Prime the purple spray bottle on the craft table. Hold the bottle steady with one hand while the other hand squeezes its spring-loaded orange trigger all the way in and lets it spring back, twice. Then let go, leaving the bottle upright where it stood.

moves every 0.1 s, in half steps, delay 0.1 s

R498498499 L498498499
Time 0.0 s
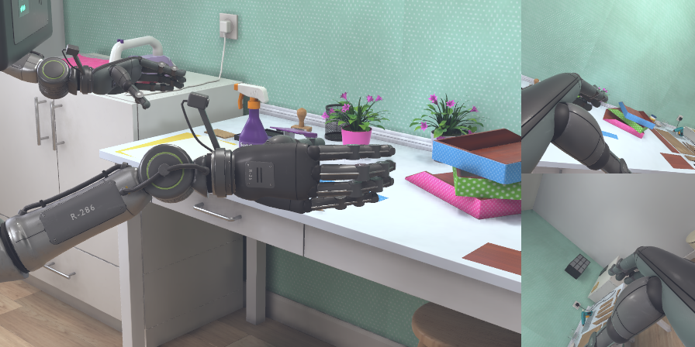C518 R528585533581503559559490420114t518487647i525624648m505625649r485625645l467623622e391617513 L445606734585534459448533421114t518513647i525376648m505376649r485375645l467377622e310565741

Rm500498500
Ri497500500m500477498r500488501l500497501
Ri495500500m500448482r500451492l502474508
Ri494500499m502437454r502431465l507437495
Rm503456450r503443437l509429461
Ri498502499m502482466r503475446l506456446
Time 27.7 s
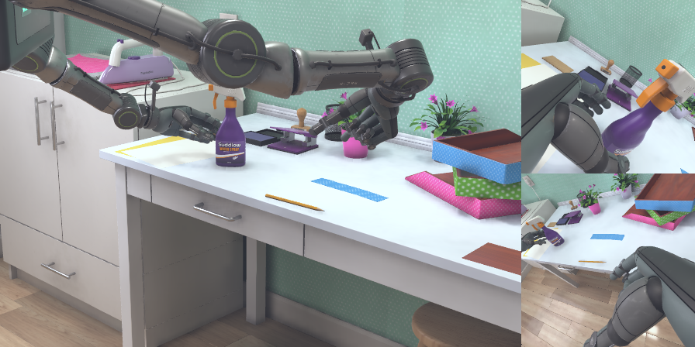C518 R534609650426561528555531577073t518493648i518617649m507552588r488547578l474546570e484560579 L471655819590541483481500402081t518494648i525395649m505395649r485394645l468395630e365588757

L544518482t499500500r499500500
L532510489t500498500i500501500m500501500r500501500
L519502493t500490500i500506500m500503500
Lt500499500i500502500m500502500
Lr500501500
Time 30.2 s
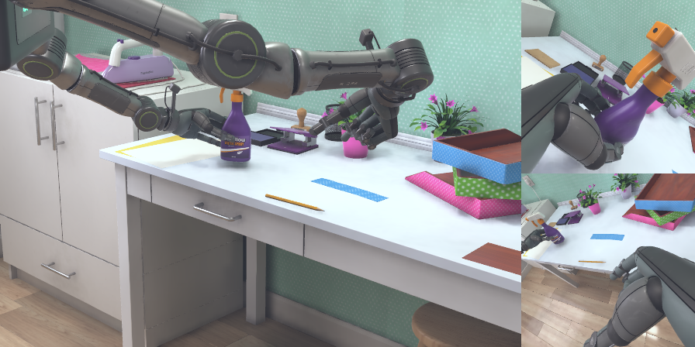C518 R534609650426561528555531577073t518493648i518617649m507552588r488547578l474546570e484560579 L484653816589541479476500403045t518475648i525413649m504412649r485414645l468416630e373589758

L537494493500520500500
L539500494500520500500
L536506494500520500500
L528510493500518500500
L519512493499514502500
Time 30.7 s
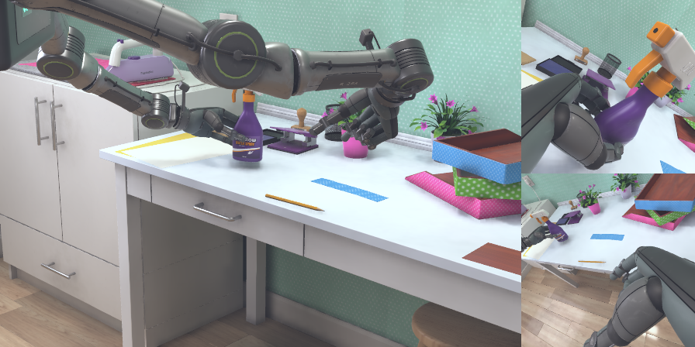C518 R534609650426561528555531577073t518493648i518617649m507552588r488547578l474546570e484560579 L492654815585540466463501407045t518475648i525413649m504412649r485414645l468416630e387589758

L511512493
L505512496500504500500
L502510497
hold
hold
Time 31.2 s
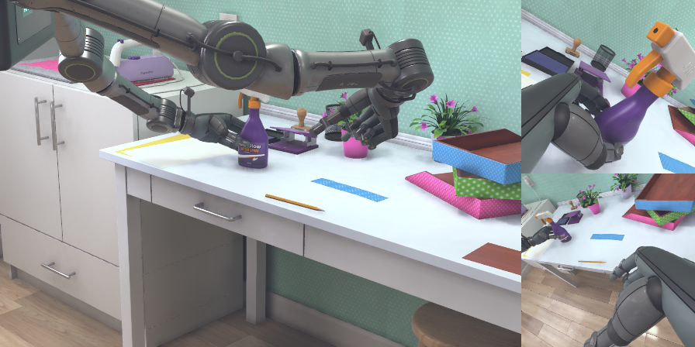C518 R534609650426561528555531577073t518493648i518617649m507552588r488547578l474546570e484560579 L495658814583540461458500409045t518475648i525413649m504412649r485414645l468416630e396590757

hold
hold
L497498498t501486497i500508498m500504499r500502500
Lt499500500i499500500m500501500r500501500
L494496499t500501500i500499500m500499500r500499500l500499500
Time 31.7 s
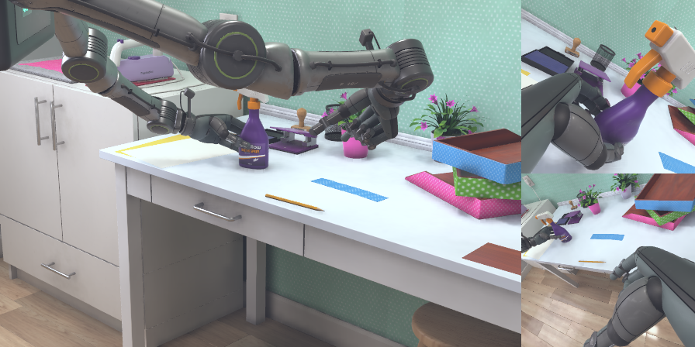C518 R534609650426561528555531577073t518493648i518617649m507552588r488547578l474546570e484560579 L495658814583540461458500409046t518476648i525412649m504412649r485414645l468416630e397590757

hold
L491496499t500500499i500499500m500499500r500498500l500498500
L487494502t500501500i500499500m500499500l500498500
L475488506t500504500i500495500m500495500r500495500l500494500
L461482514t500509500i500493500m500492500r500491500l500488500
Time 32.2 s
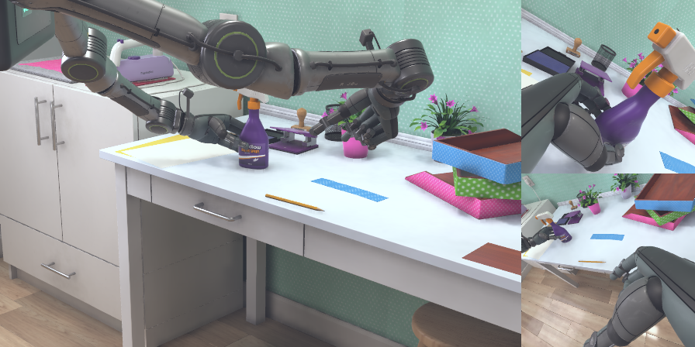C518 R534609650426561528555531577073t518493648i518617649m507552588r488547578l474546570e484560579 L493658815583540462458500409052t518479648i525409649m504409649r485411645l468413630e395590757

L440474524t500510500i500491500m500490500r500489500l500486500
L423466533t500510500i500490500m500489500r500489500l500486500
L406460538t500510500i500490500m500489500r500489500l500488499
L399456541t500511500i500490500m500489500r500489500l500490498
L406458538t500509500i500492500m500492500r501491500l500493497
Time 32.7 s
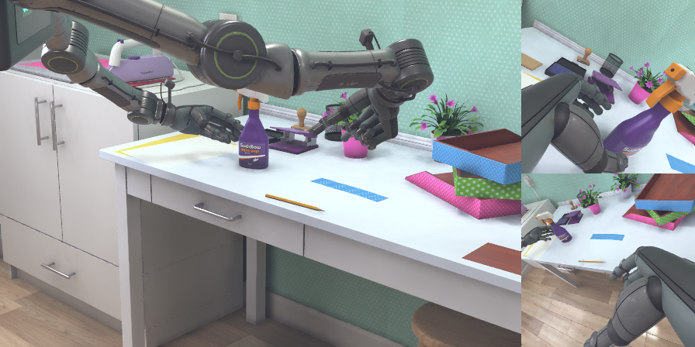C518 R534609650426561528555531577073t518493648i518617649m507552588r488547578l474546570e484560579 L477652822583541462458500409085t518495648i525393650m504392649r485393645l468390629e381585762

L421462533m501496500
L450474521
L476484509
hold
hold
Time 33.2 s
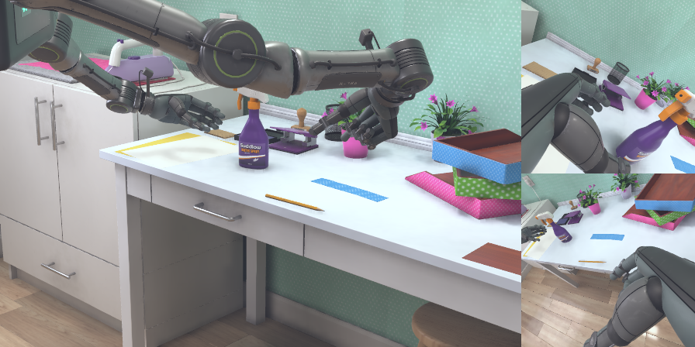C518 R534609650426561528555531577073t518493648i518617649m507552588r488547578l474546570e484559579 L467647827583541462458500409094t518500648i525389650m505388649r486388645l469391629e374580765

hold
hold
hold
L498496496
hold
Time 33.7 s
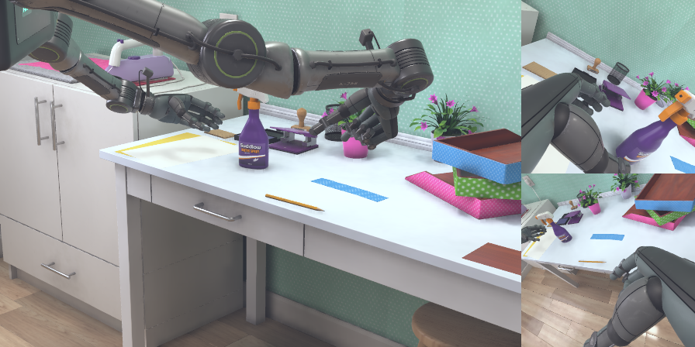C518 R534609650426561528555531577073t518493648i518617649m507552588r488547578l474546570e484560579 L466647827583540462458500409094t518500648i525389650m505388649r486388645l469391629e374580765

hold
hold
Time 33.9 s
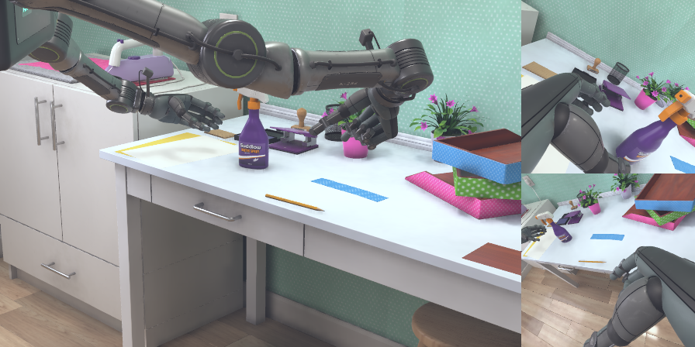C518 R534609650426561528555531577073t518493648i518617649m507552588r488547578l474546570e484560579 L467647827583541462458500409094t518500648i525389650m505388649r486388645l469391629e374580765

hold
hold
hold
hold
hold
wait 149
done
